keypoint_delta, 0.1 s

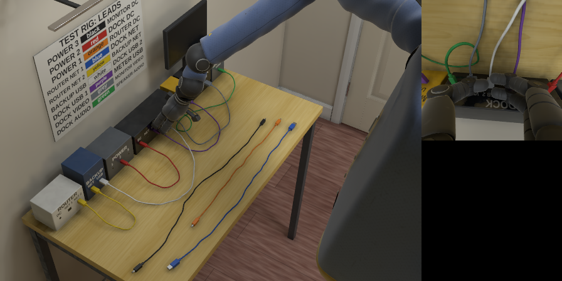R -151 1327 1461, -36 89 28, -56 4 -83, 2, tips 0 -17 160, 15 5 159, -15 10 159. Base. Camera 1370, 0 69 72, 100 0 0

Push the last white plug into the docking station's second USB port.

R505505496475484510480483518t500506497i500496499m500498499 B500500500
